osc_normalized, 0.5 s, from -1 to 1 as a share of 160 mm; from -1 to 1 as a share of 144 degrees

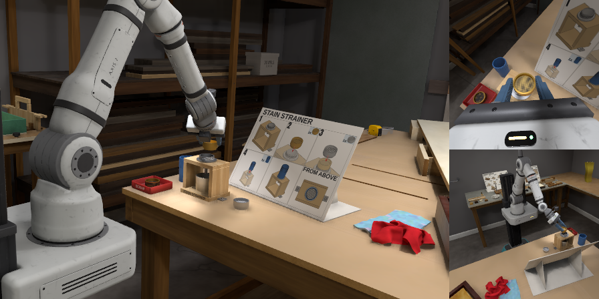R 650 113 182, 68 39 -62, 51 -86 1, 47. Camera -486 -833 506, 77 60 -23, 62 -78 5

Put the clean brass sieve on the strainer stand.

[0.007, 0.060, -0.109, 0.001, 0.003, 0.010, 0.33]
